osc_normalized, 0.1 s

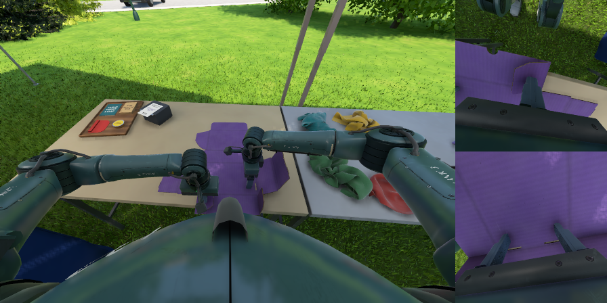R 446 -79 15, 0 0 -100, 100 0 0, 88. L 334 87 36, 0 0 -100, 2 100 0, 0. Base. Head 1 49. Camera 105 1 551, 66 1 -75, 1 -100 0

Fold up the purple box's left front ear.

[0.000, 0.000, 0.000, 0.000, 0.000, 0.000, -0.61, -0.002, -0.009, -0.025, 0.000, 0.000, 0.000, 1.00, 0.000, 0.000, 0.000, 0.000, 0.000]
